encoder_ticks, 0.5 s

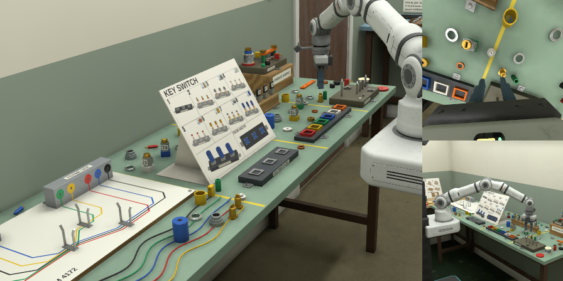R joints 42 62 55 0 63 -72, 592 -479 82, -1 0 -100, 50 -87 -1, 33. Torso joints 519. Base. Camera -341 1507 683, 56 -75 -35, -81 -58 -6
2525,2757,2674,2047,2766,1229,33,519,0,0,2048

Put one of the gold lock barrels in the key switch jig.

2534,2842,2543,2047,2811,1220,33,518,0,0,2048
